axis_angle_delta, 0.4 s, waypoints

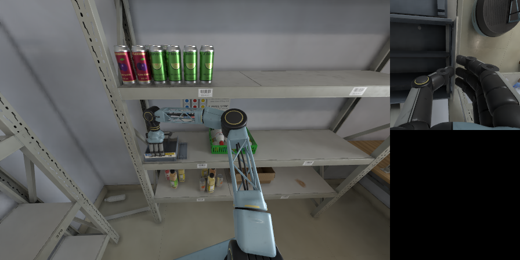R 731 235 1014, -14 0 -99, -96 24 13, 0, tips 0 -12 175, 30 9 178, 0 9 178, -30 10 178. Base. Head -15 34. Camera 26 180 1651, 80 -22 -56, -27 -96 0

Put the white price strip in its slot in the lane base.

position: 0.1 0.2 0.0; rotation: 0.92 -0.39 0.05 1.2; thumb: 0.0 0.9 -0.4; index: 0.0 -0.4 -0.2; middle: 0.0 -0.3 -0.2; ring: 0.0 -0.5 -0.2
base: 0.0 0.0 0.0
